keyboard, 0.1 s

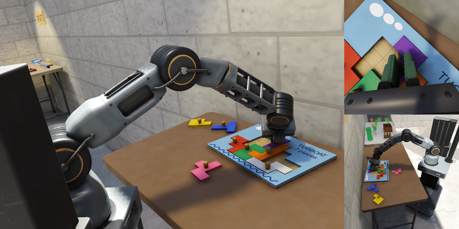R 273 461 906, 12 75 65, 98 -1 -17, 13. Base. Camera 502, -6 34 94, 99 16 0

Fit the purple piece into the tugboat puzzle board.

> z23
